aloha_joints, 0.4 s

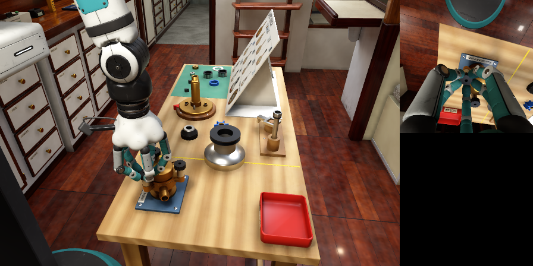R joints -8 36 128 0 15 -47, 446 57 102, 1 0 -100, 58 81 1, 21, tips 0 -20 145, 18 -6 145, 10 16 145, -10 15 145, -18 -5 145. Torso joints 864. Base. Camera 684 -391 529, -20 80 -56, 97 23 -2
[-0.142, 0.631, 2.238, 0.006, 0.263, -0.816, 0.13, 0.000, -0.020, 0.145, 0.018, -0.006, 0.145, 0.010, 0.016, 0.145, -0.010, 0.015, 0.145, -0.018, -0.005, 0.145, 0.864, 0.000, 0.000, 0.000]

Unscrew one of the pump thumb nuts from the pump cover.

[-0.147, 0.630, 2.239, -0.008, 0.270, -1.651, 0.04, 0.000, -0.010, 0.140, 0.003, -0.004, 0.137, 0.003, 0.002, 0.137, -0.001, 0.004, 0.137, -0.005, -0.002, 0.137, 0.864, 0.000, 0.000, 0.000]
